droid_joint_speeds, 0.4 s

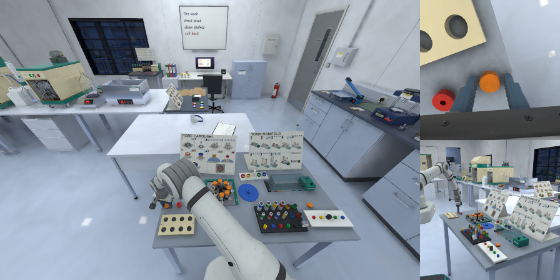R joints -61 66 77 0 37 -122, 363 555 15, 0 -1 -100, -6 100 -1, 40. Torso joints 592. Base. Camera 7 175 857, 77 22 -60, 28 -96 0

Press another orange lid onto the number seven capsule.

[0.00, 0.00, -0.01, 0.00, 0.00, 0.00, 0.86, 0.000, 0.000, 0.000, 0.000]
